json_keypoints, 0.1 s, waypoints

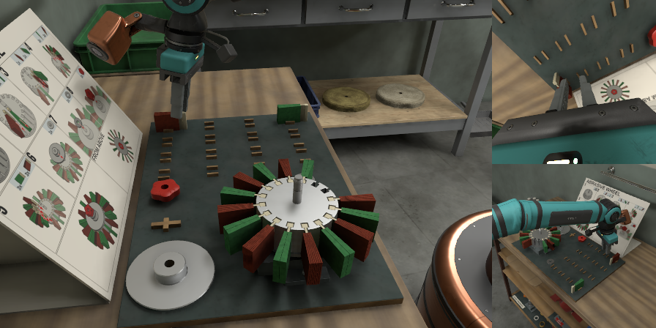R 896 -62 81, 17 2 -99, 18 98 5, 22. Camera 755 647 441, 2 -82 -57, -100 -1 -1
{"arm": {"points": [875.3, -64.6, 199.3, 892.0, -82.7, 80.0, 899.5, -41.0, 82.3]}}

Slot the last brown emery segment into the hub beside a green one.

{"arm": {"points": [911.7, -101.5, 193.4, 938.6, -119.6, 75.9, 933.8, -77.5, 76.0]}}
